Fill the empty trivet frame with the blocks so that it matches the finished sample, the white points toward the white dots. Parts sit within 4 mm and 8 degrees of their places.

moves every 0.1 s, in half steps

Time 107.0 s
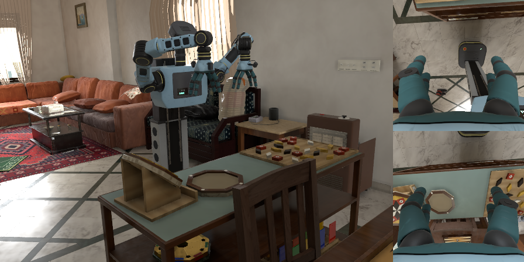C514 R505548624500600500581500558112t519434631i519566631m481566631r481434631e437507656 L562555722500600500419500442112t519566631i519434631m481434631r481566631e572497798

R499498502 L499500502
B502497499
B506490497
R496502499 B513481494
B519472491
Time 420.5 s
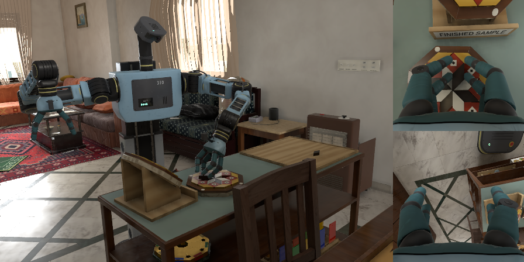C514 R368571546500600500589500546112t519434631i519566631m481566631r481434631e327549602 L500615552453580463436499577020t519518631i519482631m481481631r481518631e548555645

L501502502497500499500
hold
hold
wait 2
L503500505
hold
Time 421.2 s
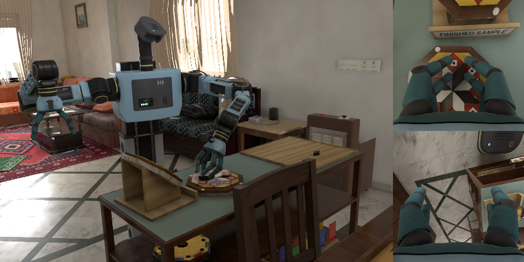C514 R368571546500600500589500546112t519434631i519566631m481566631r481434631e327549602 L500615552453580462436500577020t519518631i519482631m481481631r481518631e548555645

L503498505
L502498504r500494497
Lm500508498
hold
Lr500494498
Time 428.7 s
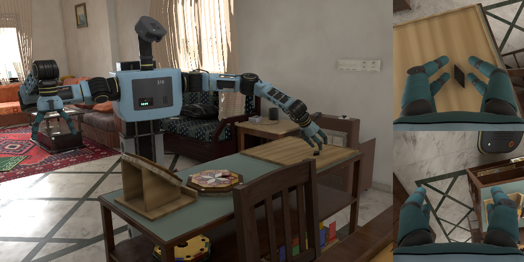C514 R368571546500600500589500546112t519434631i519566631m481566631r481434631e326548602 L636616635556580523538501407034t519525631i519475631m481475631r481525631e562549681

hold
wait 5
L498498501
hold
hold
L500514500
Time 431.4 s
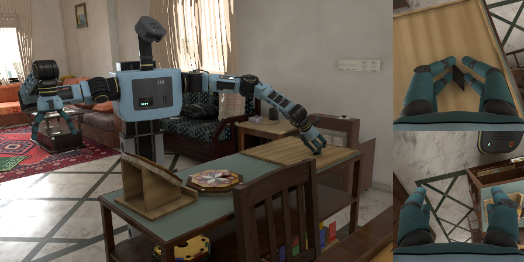C514 R368571546500600500589500546112t519434631i519566631m481566631r481434631e327548602 L636621634556580523539500408009t519514630i519488629m481482631r481518631e561551679

L499460503i500490504m500500501r500501501
L499468503
hold
Lm500502500
Lr500498499
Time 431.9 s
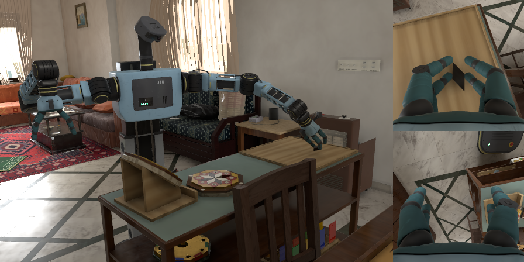C514 R368571547500600500589500546112t519434631i519566631m481566631r481434631e327548602 L636616634556580523539500408020t519518631i519482631m481481632r481520632e562549681

hold
L498496501m500502499r500497499
L488488494
L475478485499504498500m500503499
L448476465499508498500r500497499
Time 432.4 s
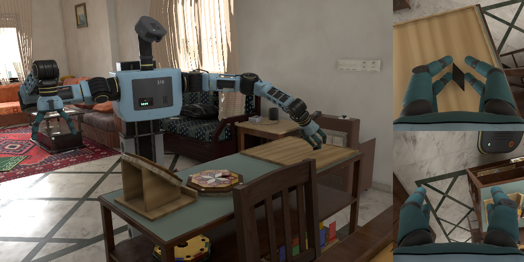C514 R368571547500600500589500546112t519434631i519566631m481566631r481434631e326548602 L634614633556580522538499407020t519518631i519482631m481481631r481519631e562548681

L423478450500510500500m500503499
L400484434500512500500
L390488428501514502500r500497499e501486484
L384492424501514502500r500496499
L382494425501514502500m500503499
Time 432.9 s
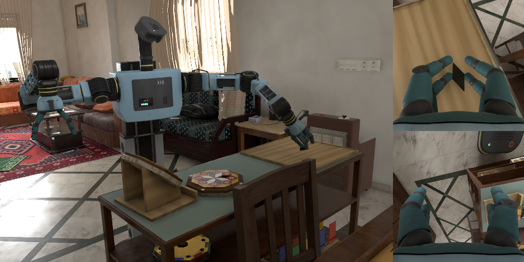C514 R368571547500600500589500546112t519434631i519566631m481566631r481434631e327549602 L617611621558579517530499405020t519518631i519482631m481481631r481519631e562546681

L382494423501514502500m500504499
L382496425500514500500
L383496425500514500500
L383498425501514502500r500496499
L382498423501512502500
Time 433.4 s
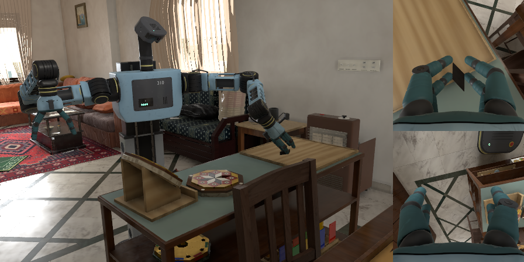C514 R368571546500600500589500546112t519434631i519566631m481566631r481434631e327549602 L591610604560579511520499402020t519518631i519482631m481481631r481519631e560546670

L383498425501512502500m500504498e476496421
L383496425500512500500m500505498
L383496427500514500500r500495499
L383496427498514501500
L382498428499514503500
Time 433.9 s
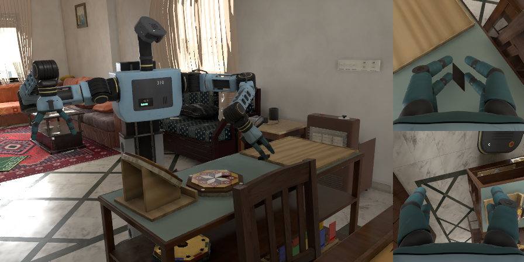C514 R368571546500600500589500546112t519434631i519566631m481566631r481434631e327549602 L563609585561579505509500400020t519518631i519482631m481481631r481519631e553546653

L383498427499512503500
L383500427501512502500
L384500429500514500500m500505499
L382502430500514500500
L387508434498514501500
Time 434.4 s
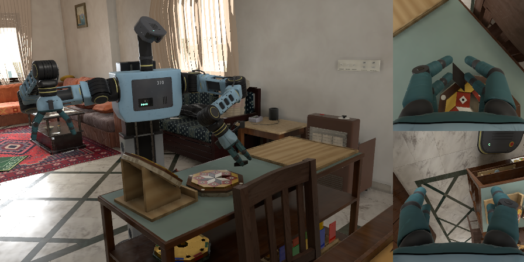C514 R368571546500600500589500546112t519434631i519566631m481566631r481434631e327549602 L537609568561579500499501400020t519518631i519482631m481481631r481519631e539548635

L397516441498514501500r500494498
L426526456498514501500
L454534473498512501500
L481528489
hold
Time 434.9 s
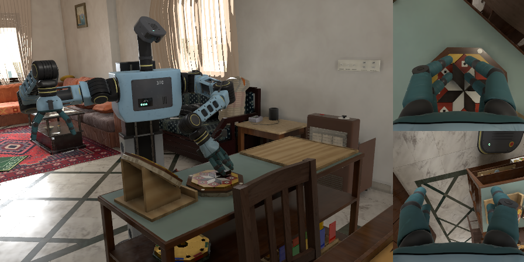C514 R368571546500600500589500546112t519434631i519566631m481566631r481434631e327549602 L522614559560580495491501400020t519518631i519482631m481481631r481519631e526552626

hold
hold
Lm500506499
hold
hold
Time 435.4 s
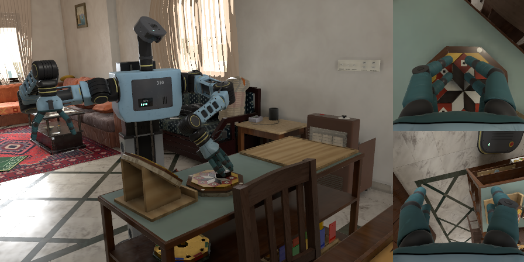C514 R368571546500600500589500546112t519434631i519566631m481566631r481434631e327549602 L521615559560580494490500400020t519518631i519482631m481481632r481518631e526552626

L502498504
L503498505m500506498r500494498
hold
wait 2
L501500502
L499502503
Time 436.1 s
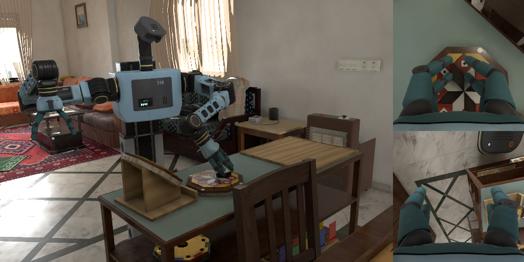C514 R368571546500600500589500546112t519434631i519566631m481566631r481434631e327549602 L522615559560580494490500400020t519518631i519482631m481481631r481518631e527552626

L499504503m500507498
L499506503
L501506502
L501506502m500507497
hold
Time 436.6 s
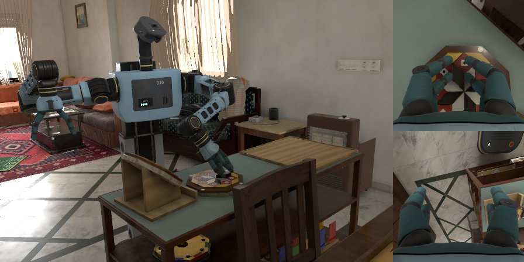C514 R368571546500600500589500546112t519434631i519566631m481566631r481434631e327549602 L521617559560580494490500400020t519518631i519482631m481482631r481519631e526553626

L500502504r500493498
hold
hold
hold
L501500502t500506500i500493500m500500499r500500499
Lt500518500i500481500m500486500r500514500
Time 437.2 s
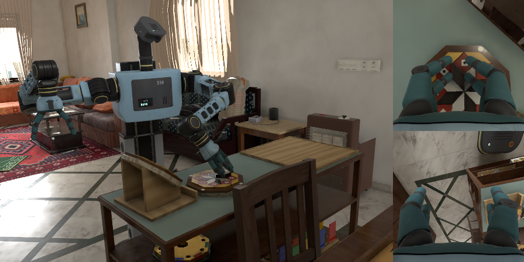C514 R368571546500600500589500546112t519434631i519566631m481566631r481434631e327549602 L521617559560580494490500400026t519521631i519479631m481481631r481519631e526553626

Lt500529500i500471500m500470499r500530499
Lm500466499r500534499
Lm500469497r500531497
L501496502m500487499r500515498
L501482502t500501500m500500501r500501500
